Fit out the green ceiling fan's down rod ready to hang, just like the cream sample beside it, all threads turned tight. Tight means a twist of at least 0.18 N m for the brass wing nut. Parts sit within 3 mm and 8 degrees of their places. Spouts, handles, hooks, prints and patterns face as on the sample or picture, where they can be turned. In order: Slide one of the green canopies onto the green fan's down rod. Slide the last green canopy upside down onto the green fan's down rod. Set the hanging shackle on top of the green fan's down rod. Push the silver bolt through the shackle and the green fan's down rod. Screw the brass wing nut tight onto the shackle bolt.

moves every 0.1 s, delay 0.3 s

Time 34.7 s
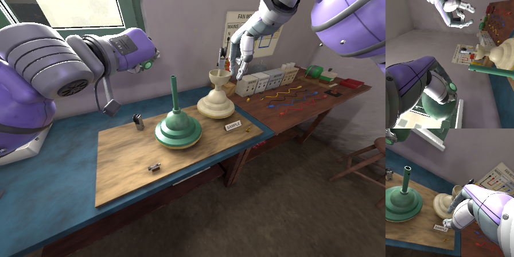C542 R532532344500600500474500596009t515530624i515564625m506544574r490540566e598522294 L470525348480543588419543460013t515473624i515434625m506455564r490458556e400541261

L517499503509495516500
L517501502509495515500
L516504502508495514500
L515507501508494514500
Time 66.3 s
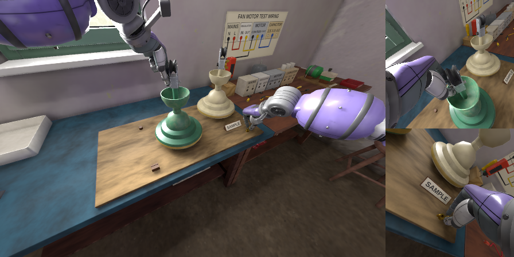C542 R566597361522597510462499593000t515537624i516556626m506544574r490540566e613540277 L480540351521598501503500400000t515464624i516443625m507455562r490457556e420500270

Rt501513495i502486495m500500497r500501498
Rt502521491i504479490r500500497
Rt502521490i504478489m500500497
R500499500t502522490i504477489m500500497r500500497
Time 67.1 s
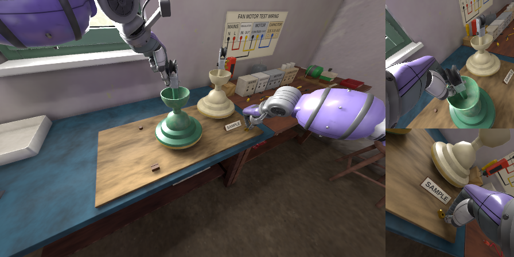C542 R566597361522597510462499593000t515540623i517552625m506544570r490540562e613540277 L480540351521598501503500400000t515464624i516443625m507455562r490457556e420500270

R487474499498502514500t503521491m500500497r500501497
R484474498497503516500
R481475498497503517500m500500497r500501498
R479477498497503517500
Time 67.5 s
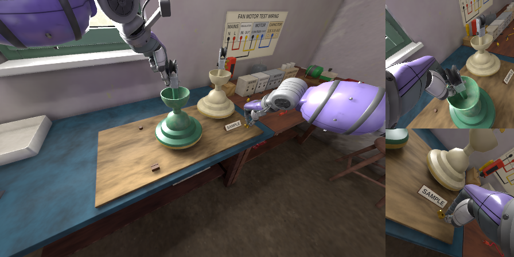C542 R563589361512599507465498594000t515540624i518552626m506544567r490541559e614538276 L480540351521598501503500400000t515464624i516443625m507455562r490457556e420500270

R478478497496503517500
R477479497496504517500m500501499r500501499
R477480497497504518500
R476481497497503518500
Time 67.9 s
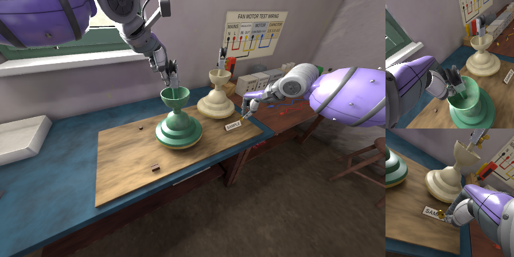C542 R553578359487599502470494595000t515540624i518552626m506544564r490542556e614536276 L480540351521598501503500400000t515464624i516443625m507455562r490457556e420500270

R476482497497503517500
R476482497497503517500
R475482496497503517500
R475482496497503517500
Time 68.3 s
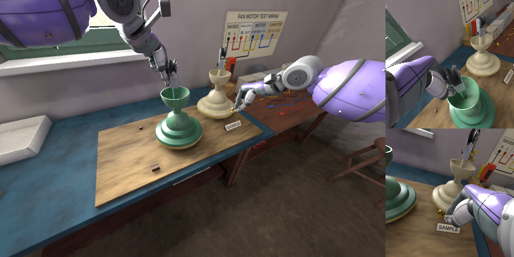C542 R542570358462592499477492597000t515540624i518552626m506545563r490543556e614537277 L480540351521598501503500400000t515464624i516443625m507455562r490457556e420500270

R475483497496503518500
R475484497497503517500
R474484497497503517500e498500503
R473485496497504517500
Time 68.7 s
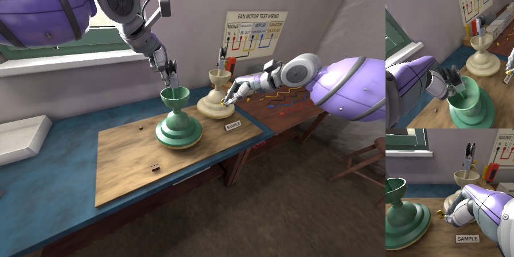C542 R531561356440580497484492598000t515540624i518552626m506545563r490543556e613537278 L480540351521598501503500400000t515464624i516443625m507455562r490457556e420500270

R473485496497504517500
R473486496497503517500t504521491
R473486497497503518500
R473487497497503518500
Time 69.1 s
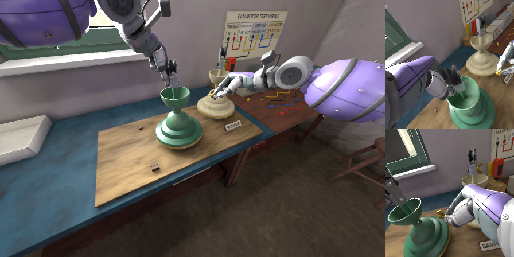C542 R518554355421562497491493599000t515540624i518552626m506545563r490543556e611538280 L480540351521598501503500400000t515464624i516443625m507455562r490457556e420500270

R473489497497503517500
R474490497497503515500
R480493498497503512500
R487496499498502508500
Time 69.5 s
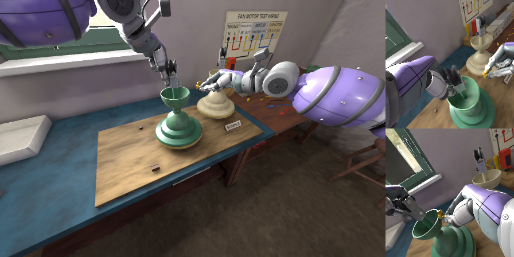C542 R504546353407536499498497600000t516540624i518552626m506545563r490543556e608542283 L480540351521598501503500400000t515464624i516443625m507455562r490457556e420500270

R493499500
R498500500500500501500 Lt502482494i504519492
hold
hold
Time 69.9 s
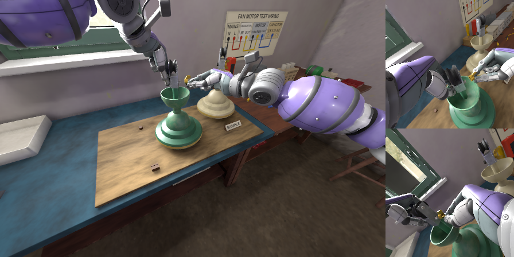C542 R498544353403524500501500600000t516540624i518552626m506545563r490543556e604547286 L480540351521598501503500400000t515464624i516443625m507455562r490457556e420500270

hold
Li498520491
L502499499
L502499499500499500500
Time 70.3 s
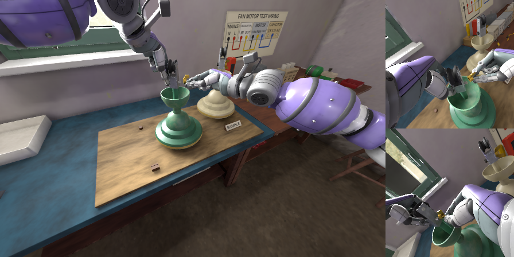C542 R498544353403524500500500600000t516540624i518552626m506545563r490543556e605547286 L480540351521598501503500400000t516463624i522442626m507455562r490457556e420500270

L501500499500497500500t503482493
L500500499500494500500
L500500498500493500500
L500500498500494500500
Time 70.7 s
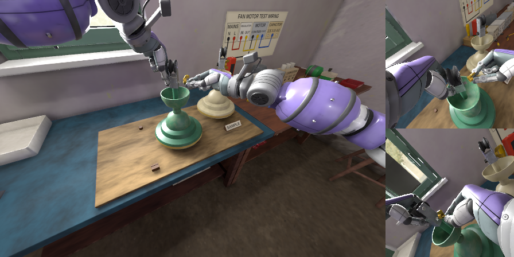C542 R498544353403524501500500600000t516540624i518552626m506545563r490543556e605547286 L480540351521598501505500400000t515464624i518442626m507455562r490457556e421500270

L501500499500496500500t505482494
L501500499
hold
Rt505521491
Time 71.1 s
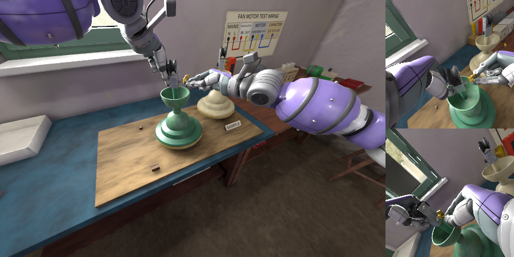C542 R498544353403524501501500600000t516540624i518552626m506545563r490543556e605547286 L480540351521598503513500401000t515464624i518442626m507455562r490457556e421498269

hold
hold
R499501498500503499500
R498500497500507497500
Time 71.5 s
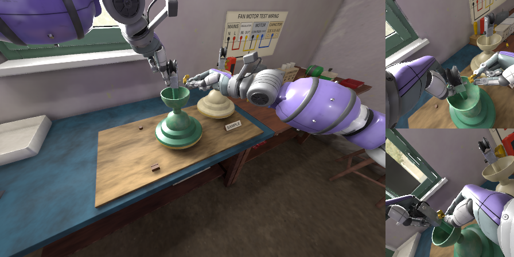C542 R498544353403524501501500600000t516539624i518552626m506545563r490543556e605547286 L480540351521598503514500401000t515464624i518442626m507455562r490457556e422498269

R497500496500511496500
R497500495500513496500
R497499496500511497500e494507504
R497499498500506498500e494502505
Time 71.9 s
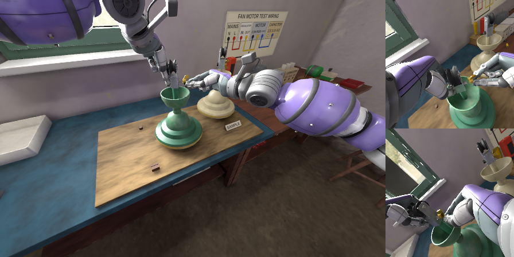C542 R497544352404527507508500600000t517539624i518551626m506545563r490543556e603550286 L480540351521598503514500401000t515464624i518442626m507455562r490457556e422498269

R496500499
R495500500500501500500
R496500500
R498500500
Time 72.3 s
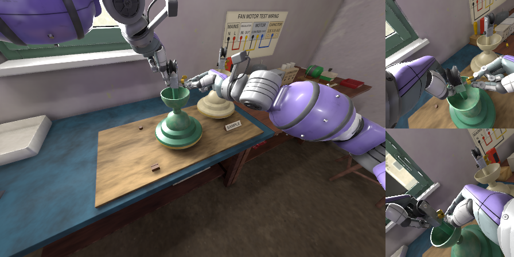C542 R496544351407531520521499598000t517539624i518551626m506545563r490543556e601552288 L480540351521598503514500401000t515464624i518442626m507455562r490457556e422498269

Lt506482494
R499500500
hold
hold
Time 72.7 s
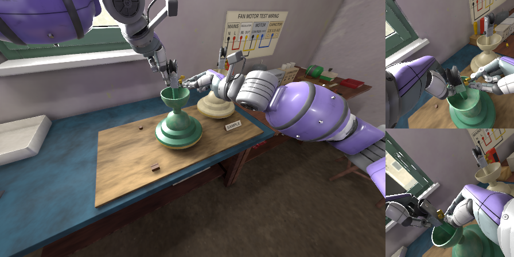C542 R495544351407530520521499598000t516539624i518551626m506545563r490543556e600553288 L480540351521598503514500401000t515464624i518442626m507455562r490457556e421498269

R499500499502497503500t503516494i502483493 Lt506483494i502519492
R498501499504494505500t501506498i500494498 Lt506485495i501517493
R497502499505493506500t500499500i500500499 Lt506486495i501516494
R497502498505492507500t500498500i500501500 Lt505487495i500515494
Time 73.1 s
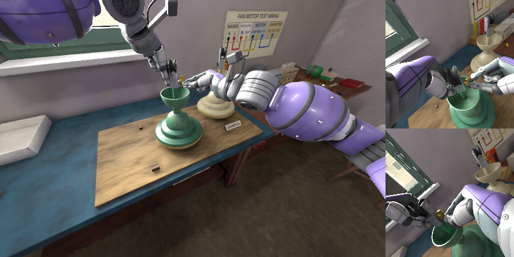C542 R495544351406529519520498598000t516540624i518552626m506545563r490543556e600554288 L480540351521598503514500401000t516464625i518442626m507455562r490457556e421498269

R497502497505492507500t501497500i501501499 Lt504489496i501512495
R497502496505493506500t501497500i501501500e499512494
R497503494505493506500t500494500i500506499m500500502r500499502e498516493 Lt505489497
R497503491505493506500t499489501i498513499r500499505e499516492 Li502513496
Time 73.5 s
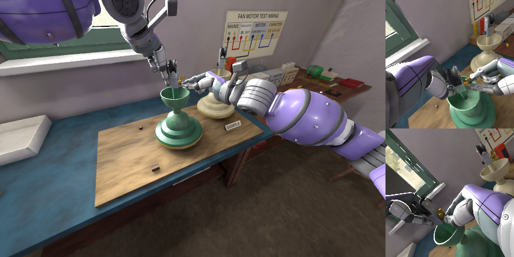C542 R494544350402518510509492599000t516538624i517555626m506545563r490543556e601556285 L480540351521598503514500401000t515464624i516442626m507455562r490457556e421498269

R498504487503496504500t499484501i498518498m500499507r500497506e499516491
R499504484t499489501i498517498m500499504r500498506e500516490
R500501485i498512498m500499507r500499505e500513491
R501496488m500500505r500500504e501507494
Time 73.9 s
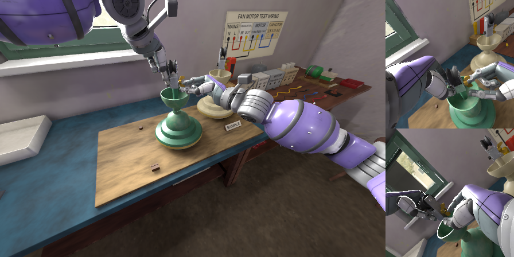C542 R493545348401511503502487599010t516530624i516565625m506545565r490542559e601563282 L480540351521598503514500401001t515464624i516441626m507455562r490457556e421498269

R501491492i499500500m500500505e501502497
R501488495i500496501e500499501
R500485500i501494501e499495505
R499481503i502493501e498492508
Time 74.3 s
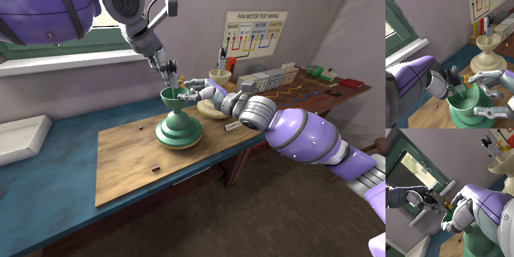C542 R493545342401510503501487599026t515521625i513582623m506543573r490540565e601566279 L480540351521598503514500401001t515464624i516441626m507455562r490457556e421498269

R499480508i501497501e497490509
R499492512i501497501e497492508
R499499513e497495507
R499504512e497498505 Lt503491497
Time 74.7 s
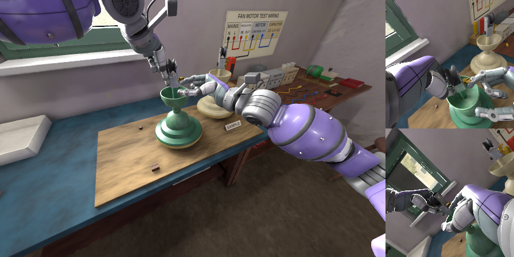C542 R493539342401510503501487599023t515521625i514574624m506543574r490540566e601564282 L480540351521598503514500401000t516463624i516441626m507455562r490457556e421498269

R500508509e497501502
R500511505i500501501e498504499
R500514501e499507496
R500516496e500509494
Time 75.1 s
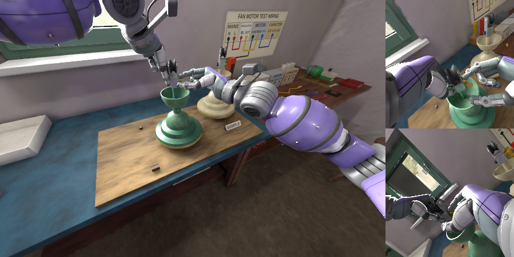C542 R493539348401510503501486599021t515521625i515571625m506543574r490540566e599562284 L480540351521598503514500401000t516463624i516441626m507455562r490457556e422498269

R500514491e502510492
R500509488i499496499e503509491
R501503487e503506492
R501498487i500496499e503504494
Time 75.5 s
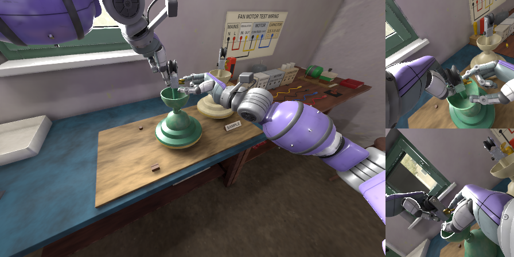C542 R493545347401510503501486599023t515521625i515575626m506543574r490540566e600566281 L480540351521598503514500401000t515463624i516441626m507455562r490457556e421498269

R501493490i500497499e503500497
R501489493e502496500
R500486497e500494504
R500485502e500492506
